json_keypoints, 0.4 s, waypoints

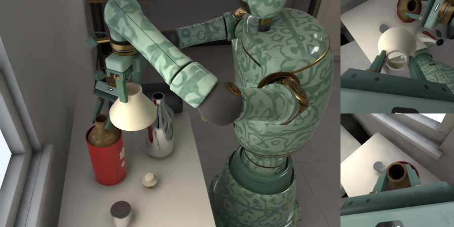R 626 162 976, 38 62 -68, 86 -51 1, 44. L 516 247 1163, -1 1 -100, -48 -88 0, 56. Base. Camera 441 942 1688, -3 -75 -66, -100 4 0
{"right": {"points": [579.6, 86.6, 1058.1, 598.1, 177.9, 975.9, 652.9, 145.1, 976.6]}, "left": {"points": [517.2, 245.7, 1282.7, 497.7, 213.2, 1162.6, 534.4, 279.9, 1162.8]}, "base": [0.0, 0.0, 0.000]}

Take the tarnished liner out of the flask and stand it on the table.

{"right": {"points": [580.3, 86.1, 1079.5, 600.8, 176.1, 997.3, 651.4, 145.8, 997.9]}, "left": {"points": [517.2, 245.7, 1283.0, 500.0, 217.6, 1162.9, 531.9, 275.6, 1163.0]}, "base": [0.0, 0.2, 0.000]}
